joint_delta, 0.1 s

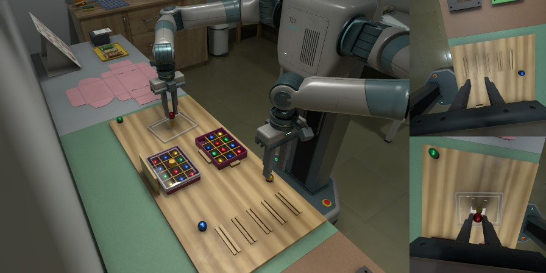R joints 80 43 -87 107 -98 89 -27, 585 -223 102, 0 -1 -100, -100 0 0, 27. L joints 110 57 -113 121 -84 79 -28, 511 307 183, 0 0 -100, 100 0 0, 41. Torso joints 692. Base. Camera 965 698 791, -39 -66 -64, -85 53 -3

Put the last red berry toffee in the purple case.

R496436500527495511589494 B500500500
